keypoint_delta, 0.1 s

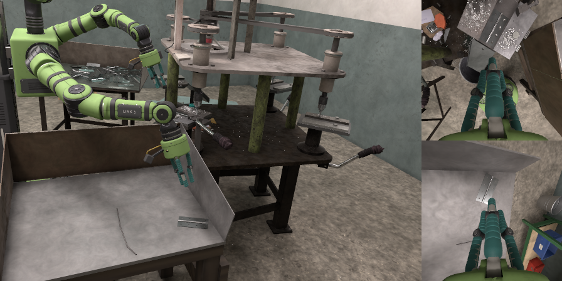R -27 581 999, 36 92 -18, 78 -39 -49, 23. L -190 426 1564, 39 92 -2, 42 -20 -89, 24. Camera 1276, 4 40 92, 100 -9 0

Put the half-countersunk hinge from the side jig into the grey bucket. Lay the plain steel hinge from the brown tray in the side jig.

R500526500 L500526500
